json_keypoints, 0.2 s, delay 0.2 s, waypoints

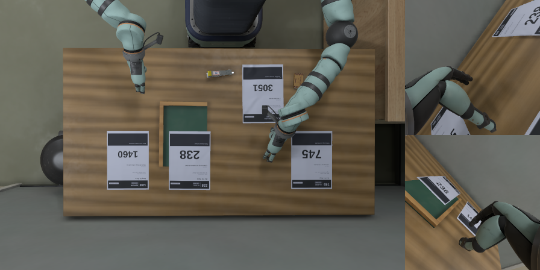R 552 -319 118, 25 0 -97, 97 0 25, 17, tips 13 18 104, 12 60 105, 6 37 62. L 746 102 66, 0 0 -100, -97 23 -1, 81, tips 13 11 103, 18 -88 105, 3 -90 105. Base. Camera 707 -149 1313, 1 2 -100, 0 100 2
{"right": {"points": [521.1, -319.2, 233.6, 533.5, -319.4, 112.8, 569.7, -319.5, 122.3], "thumb": [12.6, 18.4, 104.1], "index": [12.4, 60.1, 105.2], "middle": [5.6, 36.8, 61.9]}, "left": {"points": [745.3, 102.4, 186.4, 696.9, 113.4, 66.1, 794.8, 90.2, 66.7], "thumb": [13.0, 10.5, 103.2], "index": [17.7, -88.3, 104.5], "middle": [3.2, -89.8, 105.2]}, "base": [0.0, 0.0, 0.000]}

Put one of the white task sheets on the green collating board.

{"right": {"points": [519.4, -318.0, 234.9, 531.4, -318.2, 114.0, 568.4, -318.3, 123.7], "thumb": [12.7, 19.1, 104.1], "index": [12.3, 60.1, 105.2], "middle": [5.6, 37.2, 61.6]}, "left": {"points": [743.5, 103.5, 187.6, 695.2, 114.6, 67.3, 793.0, 91.4, 67.9], "thumb": [12.5, 10.1, 102.7], "index": [17.7, -88.3, 105.1], "middle": [3.0, -89.9, 104.9]}, "base": [7.5, -2.3, -0.019]}
